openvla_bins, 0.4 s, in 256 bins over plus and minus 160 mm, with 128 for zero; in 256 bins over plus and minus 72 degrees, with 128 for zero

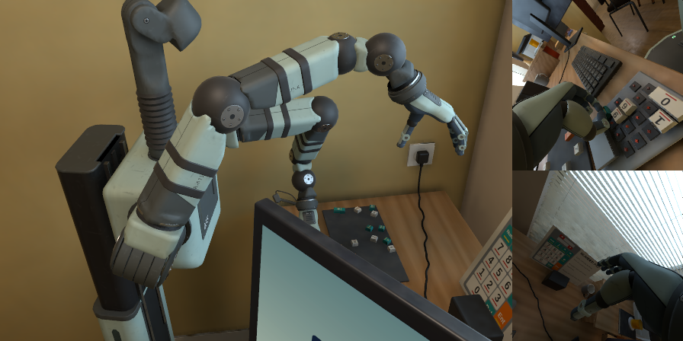R 318 -49 935, 5 83 56, 99 4 -16, 81, tips 13 -10 103, 18 89 104, 3 90 105, -11 90 102. L 148 227 1496, 7 83 56, -11 -55 83, 0, tips 15 -30 91, 16 -43 92, 6 -37 62, -9 -34 56. Base. Camera 1065, -6 -83 -56

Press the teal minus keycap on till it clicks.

128 128 128 128 128 128 255 128 128 128 128 128 128 128 128 128 128 128 128 128 134 132 128 128 128 0 128 125 128 128 129 128 128 128 128 128 128 128 128 128 128
